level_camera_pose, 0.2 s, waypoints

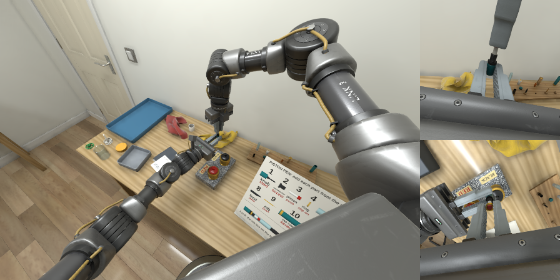R 38 502 517, 1 100 0, 81 -1 59, 13. L 36 555 517, 70 0 71, 71 0 -70, 12. Base. Head -20 48. Camera 749, 0 74 67, 100 0 0
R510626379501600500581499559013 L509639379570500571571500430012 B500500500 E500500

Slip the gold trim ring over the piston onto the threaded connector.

R510626379501600500580499560000 L509639379570500571571500430000
